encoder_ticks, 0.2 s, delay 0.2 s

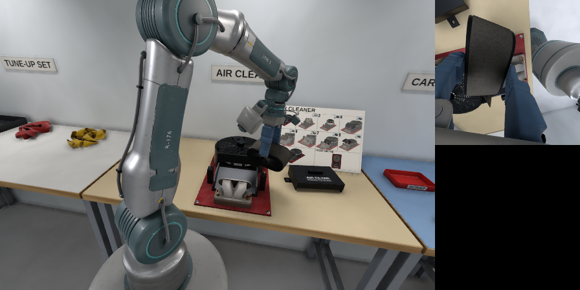R joints 64 8 106 0 72 -98, 218 -386 203, -5 11 -99, -55 83 12, 72. Torso joints 108. Base. Camera -322 -41 536, 85 -27 -45, -29 -96 2
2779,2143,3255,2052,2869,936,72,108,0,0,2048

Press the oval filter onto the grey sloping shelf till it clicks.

2657,2072,3380,2036,2779,777,63,108,0,0,2048
